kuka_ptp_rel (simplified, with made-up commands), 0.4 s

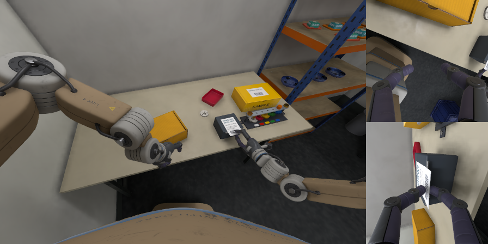R joints 34 49 -100 91 47 -20 -120, 472 -277 82, 91 24 -34, -33 -9 -94, 4, tips 0 -10 146, 0 10 147. L joints 90 6 -116 117 -55 -35 -33, 328 38 130, 32 -27 -91, 62 -66 42, 49, tips 0 33 146, 0 -32 146. Torso joints 598. Base. Head 0 52. Camera 92 -2 660, 62 0 -79, 0 -100 0

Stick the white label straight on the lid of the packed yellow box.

R: PTP_REL {A1 0.63, A2 0.91, A3 0.10, A4 1.75, A5 -0.95, A6 -0.94, A7 -0.03}
R: GRIP(0.0)
R: SET_thumb({thumb_x 0.0, thumb_y 4.9, thumb_z -2.7})
R: SET_index({index_x 0.0, index_y -7.7, index_z -3.5})
L: GRIP(49.3)
